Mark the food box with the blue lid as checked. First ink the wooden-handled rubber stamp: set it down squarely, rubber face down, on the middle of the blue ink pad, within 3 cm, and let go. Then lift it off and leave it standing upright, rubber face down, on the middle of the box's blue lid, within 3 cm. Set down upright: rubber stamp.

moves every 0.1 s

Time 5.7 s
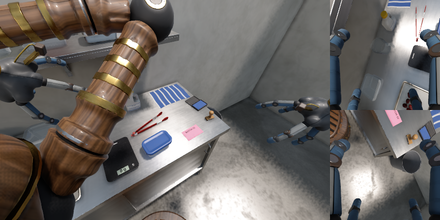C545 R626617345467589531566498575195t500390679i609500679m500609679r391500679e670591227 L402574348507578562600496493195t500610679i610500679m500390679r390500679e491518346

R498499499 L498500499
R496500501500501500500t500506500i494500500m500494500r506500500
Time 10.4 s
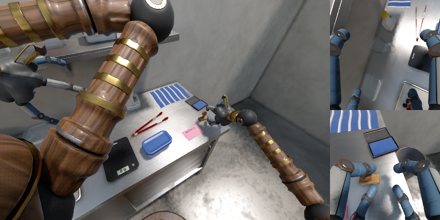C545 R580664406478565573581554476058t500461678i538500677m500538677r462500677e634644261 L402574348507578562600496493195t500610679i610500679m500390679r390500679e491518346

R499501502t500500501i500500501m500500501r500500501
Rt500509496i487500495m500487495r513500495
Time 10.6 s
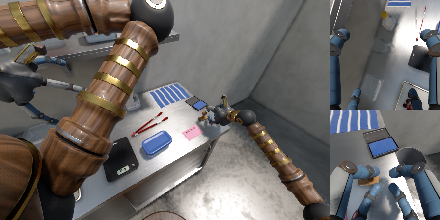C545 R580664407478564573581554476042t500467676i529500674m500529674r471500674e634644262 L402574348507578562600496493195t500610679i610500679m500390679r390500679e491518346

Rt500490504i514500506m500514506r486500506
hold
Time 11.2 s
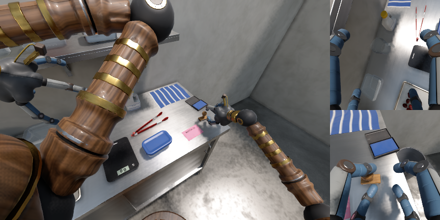C545 R579662405478564573581554476062t500459679i541500679m500541679r459500679e634644261 L402574348507578562600496493195t500610679i610500679m500390679r390500679e491518346

R491485484t500487500i513500500m500513500r487500500e503499495
R489483480t500491500e503499494
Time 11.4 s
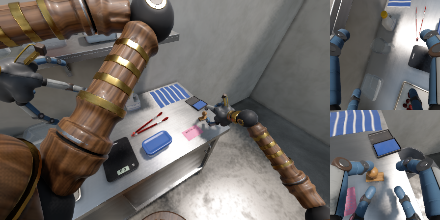C545 R577659401479564574581554477079t500450679i549500679m500549679r451500679e634645260 L402574348507578562600496493195t500610679i610500679m500390679r390500679e491518346

R488484478e502501493
R489487480500499501500e501503494
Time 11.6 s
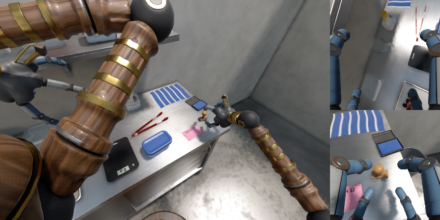C545 R575655396478564574581554477084t500448679i552500679m500552679r448500679e635645258 L402574348507578562600496493195t500610679i610500679m500390679r390500679e491518346

R491490484e500502495
R492493488500500500500e500501498
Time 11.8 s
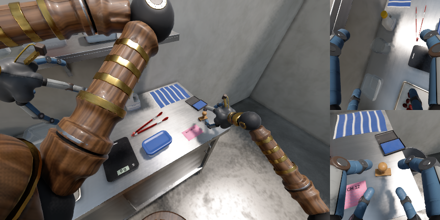C545 R573653393478564574581555477085t500448679i552500679m500552679r448500679e635646256 L402574348507578562600496493195t500610679i610500679m500390679r390500679e491518346

R494495491
R497497495
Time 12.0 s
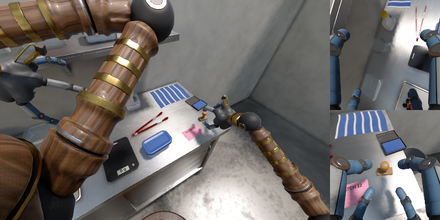C545 R572652392478564574581554477085t500448679i552500679m500552679r448500679e635646255 L402574348507578562600496493195t500610679i610500679m500390679r390500679e491518346

R499498498
hold
hold
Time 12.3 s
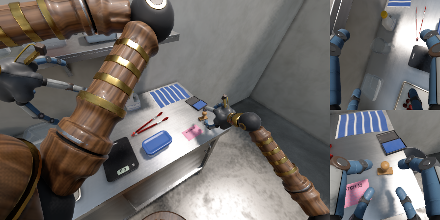C545 R572652392478564574581554477085t500448679i552500679m500552679r448500679e635646255 L402574348507578562600496493195t500610679i610500679m500390679r390500679e491518346

R498503503t500506500i495500500m500495500r505500500
R497507508t500512500i489500500m500489500r511500500
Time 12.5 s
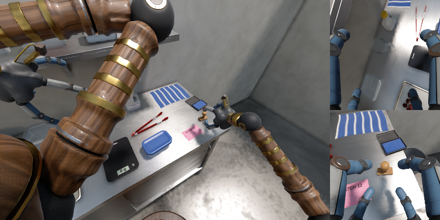C545 R572653392478564574581554477083t500449679i552500679m500552679r448500679e634646256 L402574348507578562600496493195t500610679i610500679m500390679r390500679e491518346

R495511512t500513500i488500500m500488500r512500500
R494513515t500506500i489500500m500489500r511500500
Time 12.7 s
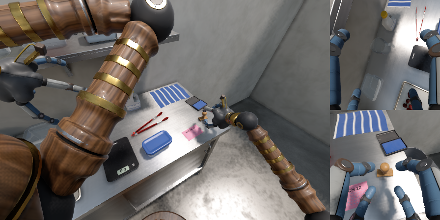C545 R571655395478564573581555477066t500458679i544500679m500544679r456500679e633647258 L402574348507578562600496493195t500610679i610500679m500390679r390500679e491518346

R494515517t500504500i495500500m500495500r505500500e495499513
R494515516t500504499i496500499m500496499r504500499
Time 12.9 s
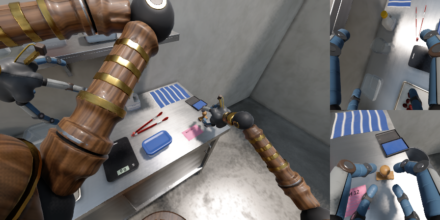C545 R570659399478564573581555477059t500461679i539500679m500539679r461500679e632647260 L402574348507578562600496493195t500610679i610500679m500390679r390500679e491518346

R495512514t500512496i487500495m500487495r513500495
R495509511500500500500t500500499i499500500m500499500r501500500
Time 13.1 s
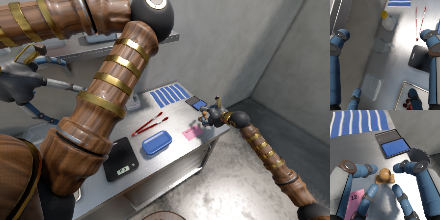C545 R569662403478564573581554477051t500465678i536500678m500536678r464500678e630647262 L402574348507578562600496493195t500610679i610500679m500390679r390500679e491518346

R497506507t500497501
R498504505
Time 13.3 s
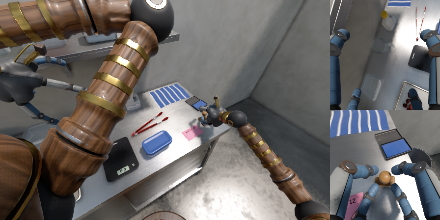C545 R568664405478564573581554477051t500464678i535500678m500535678r465500678e629647264 L402574348507578562600496493195t500610679i610500679m500390679r390500679e491518346

R499502502
hold
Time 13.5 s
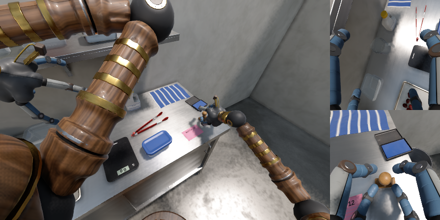C545 R568665406478564573581554477055t500462679i537500679m500537679r463500679e629647264 L402574348507578562600496493195t500610679i610500679m500390679r390500679e491518346

hold
hold
R499499500t500505500i495500500m500496500r504500500
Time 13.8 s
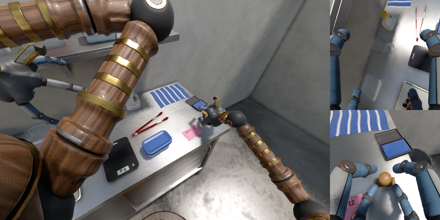C545 R568665406478564573581554477055t500462679i537500679m500537679r463500679e629647264 L402574348507578562600496493195t500610679i610500679m500390679r390500679e491518346

hold
R500499500t500505500m500495500r505500500
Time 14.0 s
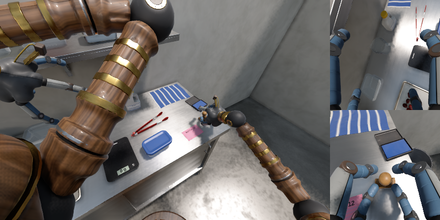C545 R568665406478564573581554477050t500466679i535500679m500535679r465500679e629647265 L402574348507578562600496493195t500610679i610500679m500390679r390500679e491518346

Rt500505500i495500500m500495500r505500500
Rt500505500i495500500m500495500r505500500
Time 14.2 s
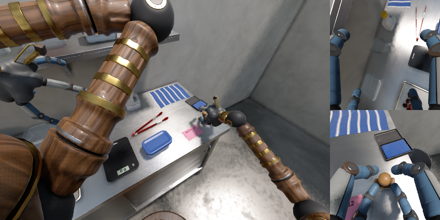C545 R568665406478564573581554477045t500468679i532500679m500533679r467500679e629647265 L402574348507578562600496493195t500610679i610500679m500390679r390500679e491518346

R499499499t500505500i495500500m500495500r505500500
Rt500505500i495500500m500495500r505500500
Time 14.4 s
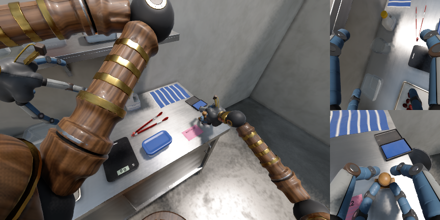C545 R568665406478564573581554477038t500472679i529500679m500530679r470500679e629647265 L402574348507578562600496493195t500610679i610500679m500390679r390500679e491518346

Rt500505500i495500500m500495500r505500500
Rt500505500i495500500m500495500r505500500
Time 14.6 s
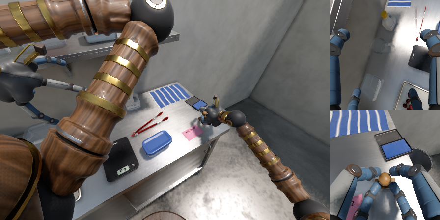C545 R568665406478564573581554477033t500475679i527500679m500527679r473500679e629647265 L402574348507578562600496493195t500610679i610500679m500390679r390500679e491518346

Rt500505500i495500500m500495500r505500500
Rt500500499i495500500m500498500r505500500
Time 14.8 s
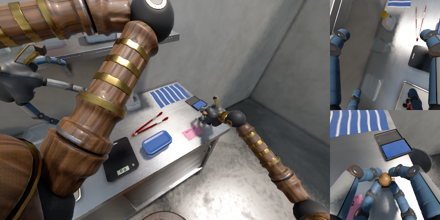C545 R568665406478564573581554477029t500477680i524500680m500525680r475500679e629647265 L402574348507578562600496493195t500610679i610500679m500390679r390500679e491518346

Rt500504498i495500498m500495498r505500498
Rt500510495i487500493m500487493r512500493
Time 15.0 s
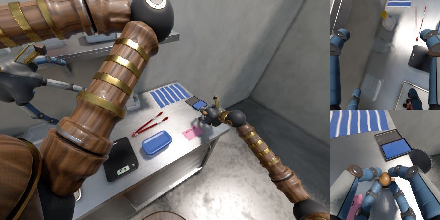C545 R568665406478564573581554477029t500476679i524500680m500525679r476500680e629647265 L402574348507578562600496493195t500610679i610500679m500390679r390500679e491518346

Rt500516492i480500488m500479488r520500488
Rt500516491i478500487m500478487r521500487
Rt500515492r521500488
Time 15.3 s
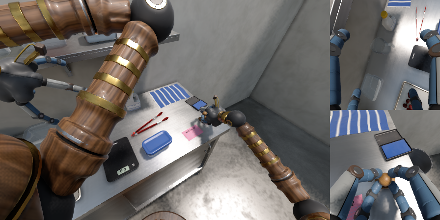C545 R568665406478564573581554477026t500478678i522500679m500524678r477500678e629647265 L402574348507578562600496493195t500610679i610500679m500390679r390500679e491518346

R500498499
R500493499500499499500
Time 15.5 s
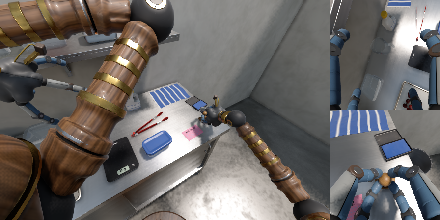C545 R568664406478564573581554477026t500478678i522500679m500524678r477500678e629647265 L402574348507578562600496493195t500610679i610500679m500390679r390500679e491518346

R499486500e507490507
R499479505500498500500e510484513
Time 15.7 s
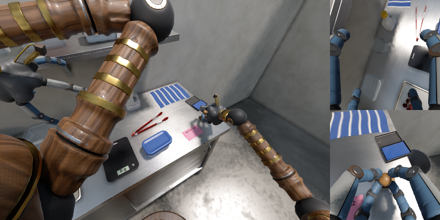C545 R568661406477564573581554478026t500478678i522500679m500524678r477500678e630645266 L402574348507578562600496493195t500610679i610500679m500390679r390500679e491518346

R500474511500496500500e511479519
R501473523500495500500e509473528
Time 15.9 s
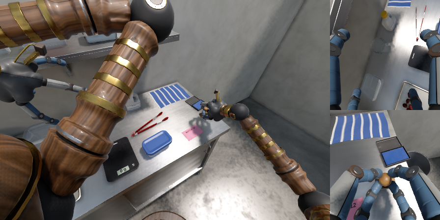C545 R568655410475564572582554480026t500478678i522500679m500524678r477500678e633641270 L402574348507578562600496493195t500610679i610500679m500390679r390500679e491518346

R501477535500494500500e506469535
R501486543500494500500e500471538
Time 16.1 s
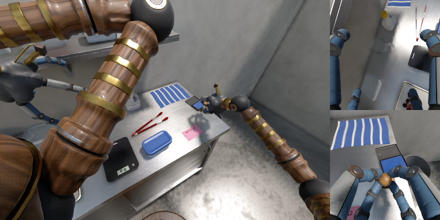C545 R568651419472565571583554484026t500478678i522500679m500524678r477500678e634634278 L402574348507578562600496493195t500610679i610500679m500390679r390500679e491518346

R501495545501494500500e494475536
R501503541501495500500e491480531
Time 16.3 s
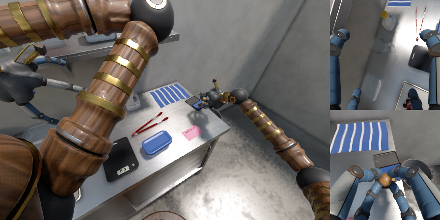C545 R568651429468565569584554488026t500478678i522500679m500524678r477500678e633628285 L402574348507578562600496493195t500610679i610500679m500390679r390500679e491518345

R502508535501496500500e488486526
R501512526501496500500e488492519
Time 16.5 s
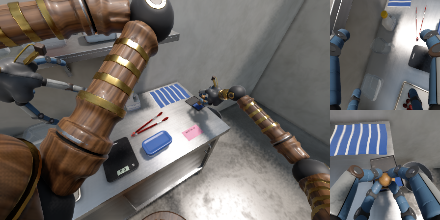C545 R568653436466565568584554491026t500478678i522500679m500524678r477500678e631624291 L402574348507578562600496493195t500610679i610500679m500390679r390500679e491518345

R501514517501497500500e490497513
R501513509501498500500e493500507
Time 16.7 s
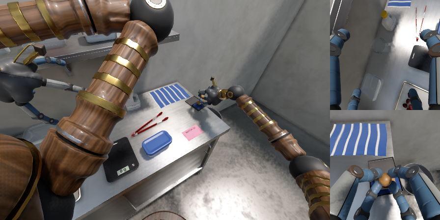C545 R569656440464565567584554493026t500478678i522500679m500524678r477500678e629623294 L402574348507578562600496493195t500610679i610500679m500390679r390500679e491517345

R501511503
R501505500
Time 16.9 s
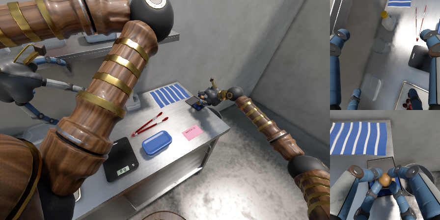C545 R569658441464564567584554494026t500478678i522500679m500524678r477500678e628624295 L402574348507578562600496493195t500610679i610500679m500390679r390500679e491517345

hold
hold
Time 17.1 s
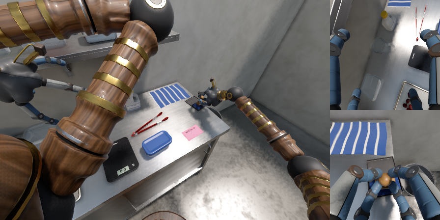C545 R569658441464564568584554494026t500478678i522500679m500524678r477500678e628624294 L402574348507578562600496493195t500610679i610500679m500390679r390500679e491518345

R499501499
R499503499
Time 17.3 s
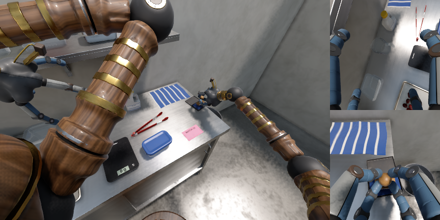C545 R569659441464564568584554493026t500478678i522500679m500524678r477500678e628624295 L402574348507578562600496493195t500610679i610500679m500390679r390500679e491518345

R499504499
R499504499
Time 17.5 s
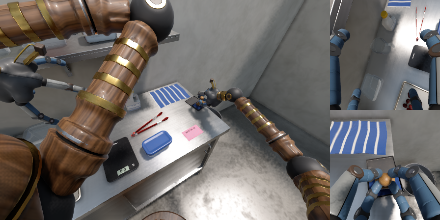C545 R569660441464564568584554493026t500478678i522500679m500524678r477500678e628625294 L402574348507578562600496493195t500610679i610500679m500390679r390500679e491518345

R499504499
R500504499
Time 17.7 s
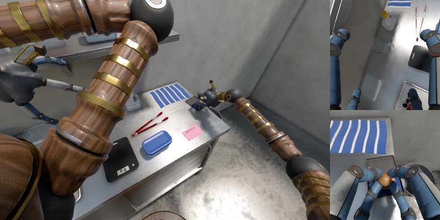C545 R569661441464564568584554493026t500478678i522500679m500524678r477500678e627625294 L402574348507578562600496493195t500610679i610500679m500390679r390500679e491518345

R500504499
R500505498
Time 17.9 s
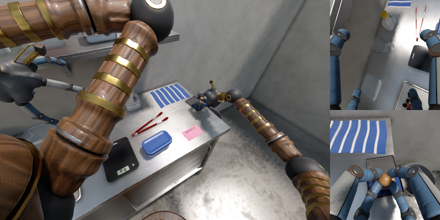C545 R569662441464564568584554494026t500478679i523500679m500523678r478500678e627626294 L402574348507578562600496493195t500610679i610500679m500390679r390500679e491518346

R500499499
hold
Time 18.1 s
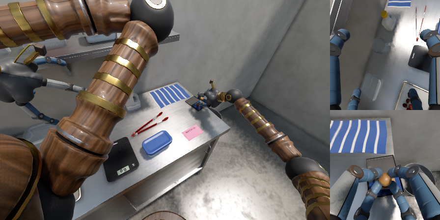C545 R569661441464564568584554493026t500478679i523500679m500523678r477500678e627626294 L402574348507578562600496493195t500610679i610500679m500390679r390500679e491518346

hold
hold
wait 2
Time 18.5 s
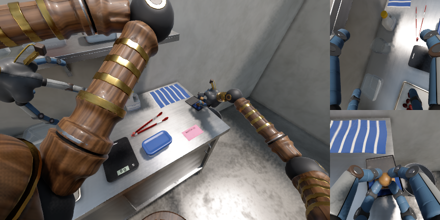C545 R569661441464564568584554493026t500478679i523500679m500523678r477500678e627626294 L402574348507578562600496493195t500610679i610500679m500390679r390500679e491518345

Rt500511494i482499490m499483491r516501491
Rt500504498i493500497m500493497r506500497
Rt500499500i501500500m500501500r499500500
Rt500499500m500501500r499500500
Rt500499500i502500500m500502500r499500500
Rt500498500i502500500m500502500r498500500
Rt500495500i505500500m500505500r495500500
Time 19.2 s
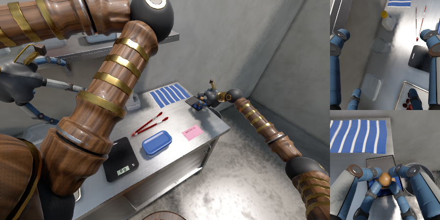C545 R569661441464564568584554493031t500475679i525500679m500526679r475500679e627626294 L402574348507578562600496493195t500610679i610500679m500390679r390500679e491518345

R499499499t500489500i510500500m500510500r489500500
Rt500491500i508500500m500508500r491500500
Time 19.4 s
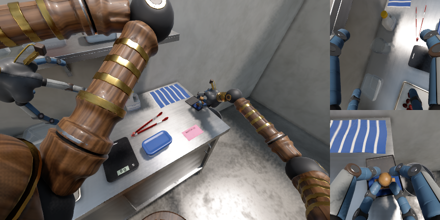C545 R569662441464564568584554493039t500471679i529500679m500530679r471500678e627626294 L402574348507578562600496493195t500610679i610500679m500390679r390500679e491518345

hold
Rt500499500
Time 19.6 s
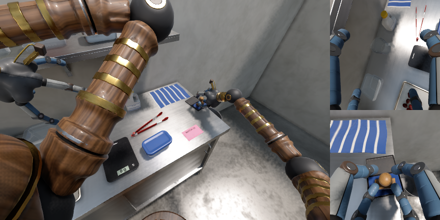C545 R569661441464564568584554493050t500465679i534500679m500535679r465500678e627626294 L402574348507578562600496493195t500610679i610500679m500390679r390500679e491518345

Ri501500500
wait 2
Rt500506500i495500500m500496500r504500500
R501499498
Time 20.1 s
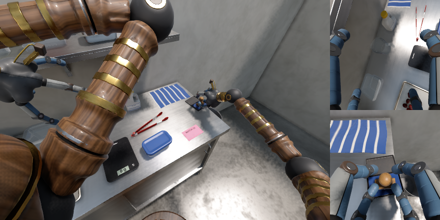C545 R569661441464564568584554493049t500466679i534500679m500534679r465500679e627626294 L402574348507578562600496493195t500610679i610500679m500390679r390500679e491518345

R501499498500499501500t500506500i494500500m500495500r504500500
Rt500506500i494500500m500495500r504500500
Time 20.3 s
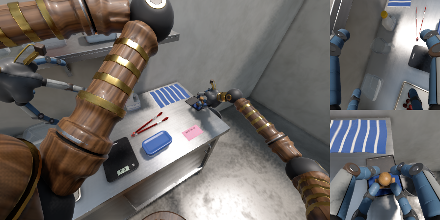C545 R569661441463564567584554494041t500471679i530500679m500531679r468500679e627626294 L402574348507578562600496493195t500610679i610500679m500390679r390500679e491518345

R499498499500500500500t500506500i494500500m500495500r504500500
Rt500506500i494500500m500495500r504500500
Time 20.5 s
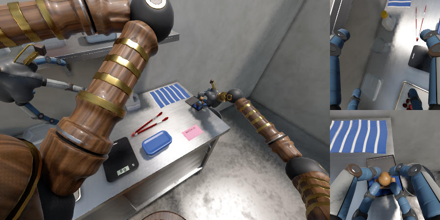C545 R569661441463564567584555494034t500475679i527500679m500529679r470500679e627626294 L402574348507578562600496493195t500610679i610500679m500390679r390500679e491518345

R499499499t500506499i494500499m500495500r505500500
Rt500501499i494500499m500495500r505500500
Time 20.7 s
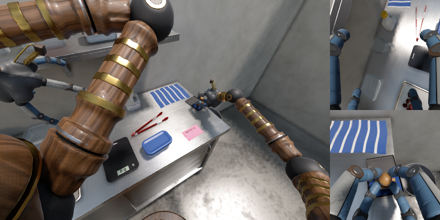C545 R569661441463564567584554494030t500477680i525500680m500526679r473500679e627626294 L402574348507578562600496493195t500610679i610500679m500390679r390500679e491518345

Ri499500499m499500500r505500500
Rm500500499r505500500
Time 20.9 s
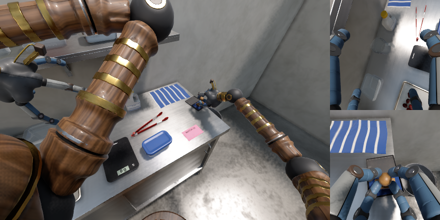C545 R569661441463564567584554494030t500476679i524500680m500526679r476499679e627626294 L402574348507578562600496493195t500610679i610500679m500390679r390500679e491518345

Rt500504498i494500497m500495497r503501498
Rt500509496i485500493m500486494r510501494
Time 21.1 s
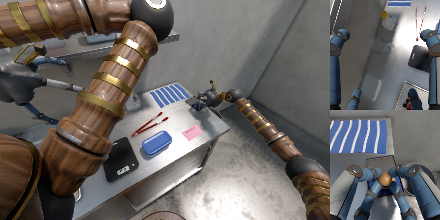C545 R569661441463564567584554494029t500477679i524500679m500525679r476500679e627626294 L402574348507578562600496493195t500610679i610500679m500390679r390500679e491518345

Rt500512495i481500491m500482492r514501492
Rt500511495
R500498499
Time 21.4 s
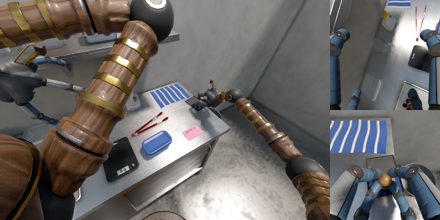C545 R569661441463564567584554494027t500478679i523500679m500524679r477500678e627626294 L402574348507578562600496493195t500610679i610500679m500390679r390500679e491518345

R500493499
R499486498500499500500m500484492r514500493
